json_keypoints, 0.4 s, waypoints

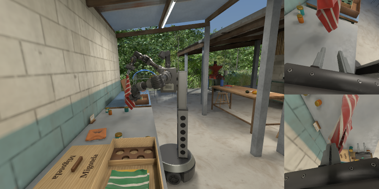R 545 47 536, 32 37 -87, -92 -9 -37, 2. L 407 309 267, 29 -77 -57, -93 -36 0, 34. Base. Camera 25 1670 602, 21 -96 -19, -98 -20 -5
{"right": {"points": [506.7, 2.8, 640.8, 555.3, 48.1, 540.2, 534.5, 46.2, 531.8]}, "left": {"points": [371.9, 401.1, 335.7, 381.8, 299.4, 267.4, 431.9, 318.4, 267.4]}, "base": [0.0, 0.0, 0.000]}

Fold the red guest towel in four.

{"right": {"points": [506.7, 2.9, 640.8, 554.8, 48.2, 540.0, 534.9, 46.3, 532.0]}, "left": {"points": [372.0, 400.3, 336.5, 382.0, 298.5, 268.2, 432.0, 317.6, 268.2]}, "base": [-0.6, 0.0, 0.000]}
